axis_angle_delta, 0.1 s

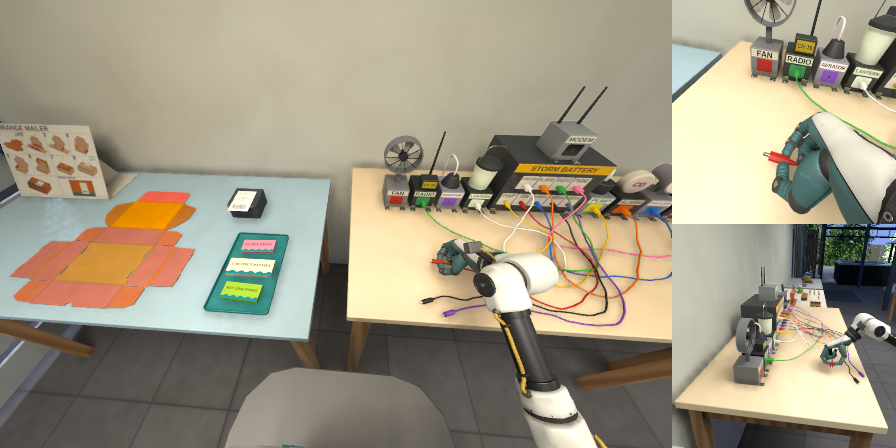R 461 -254 38, 8 46 -88, 98 -18 0, 1, tips 17 34 106, 19 56 107, 7 45 62, -10 42 56, -22 41 52. Base. Camera 94 1 583, 67 6 -74, 8 -100 -1

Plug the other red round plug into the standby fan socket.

position: 0.2 -2.6 0.2; rotation: 0.01 0.00 -1.00 10.5; gripper: 0.0; thumb: 0.0 0.9 -0.5; index: 0.2 -0.8 -0.4; middle: 0.0 0.0 0.0; ring: 0.0 0.0 0.0; little: 0.0 0.1 -0.1
base: 0.0 0.0 0.0
